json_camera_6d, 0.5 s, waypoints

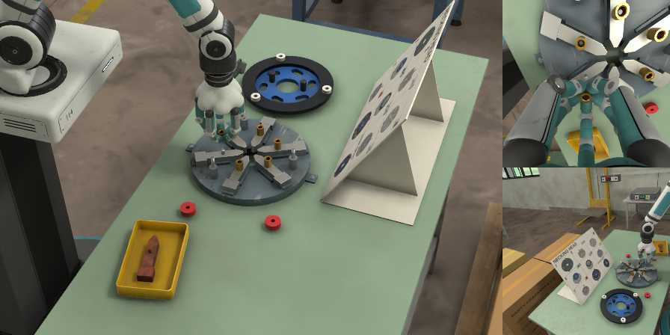R -65 -75 1855, 2 73 68, 15 67 -73, 11, tips 0 -15 146, 13 -4 146, 8 10 146, -8 11 145, -13 -4 146. Base. Camera 2108, -2 -73 -68
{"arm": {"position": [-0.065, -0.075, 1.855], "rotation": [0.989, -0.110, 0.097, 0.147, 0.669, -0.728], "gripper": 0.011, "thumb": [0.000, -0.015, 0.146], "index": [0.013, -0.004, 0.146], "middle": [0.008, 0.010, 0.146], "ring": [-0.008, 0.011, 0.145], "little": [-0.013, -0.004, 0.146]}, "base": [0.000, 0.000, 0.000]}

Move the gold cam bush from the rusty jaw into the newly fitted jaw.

{"arm": {"position": [-0.064, -0.063, 1.867], "rotation": [0.989, -0.112, 0.094, 0.145, 0.674, -0.724], "gripper": 0.000, "thumb": [0.000, -0.007, 0.142], "index": [0.004, -0.001, 0.140], "middle": [0.001, 0.000, 0.140], "ring": [-0.003, 0.002, 0.140], "little": [-0.002, 0.000, 0.139]}, "base": [0.000, 0.000, 0.000]}
